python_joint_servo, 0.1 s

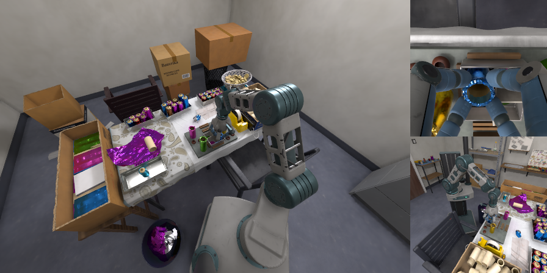R joints 11 -56 34 98 0 49 -48, 515 261 88, 0 0 -100, -6 100 0, 33, tips 0 -26 156, 26 0 157, 0 26 157, -26 0 157. Torso joints 543. Base. Head 19 54. Camera 9 186 765, 56 19 -81, 32 -95 0
arm.servo_j([0.186, -0.970, 0.591, 1.708, 0.000, 0.848, -0.844])
arm.gripper.move(0.033)
arm.move_thumb(0.000, -0.026, 0.156)
arm.move_index(0.026, 0.000, 0.157)
arm.move_middle(0.000, 0.026, 0.157)
arm.move_ring(-0.026, 0.000, 0.157)
torso.move(0.543)
base.move(0.000, 0.000, 0.000)
head.move(0.323, 0.945)

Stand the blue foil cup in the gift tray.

arm.gripper.move(0.035)
arm.move_thumb(0.000, -0.028, 0.156)
arm.move_index(0.028, 0.000, 0.157)
arm.move_middle(0.000, 0.028, 0.157)
arm.move_ring(-0.028, 0.000, 0.157)
